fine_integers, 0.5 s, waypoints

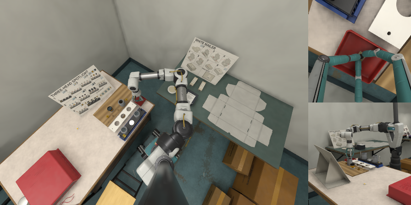R 519 -220 17, -4 -1 -100, 99 17 -4, 7, tips 0 -4 197, 14 6 198, -10 2 199. Base. Camera 129 -47 989, 25 -25 -93, -70 -71 0
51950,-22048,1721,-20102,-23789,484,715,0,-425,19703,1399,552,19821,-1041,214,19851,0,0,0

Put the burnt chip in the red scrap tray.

51951,-22064,1660,-20104,-23790,477,2632,0,-1918,19966,1741,959,19936,-1725,933,19946,-1,0,0
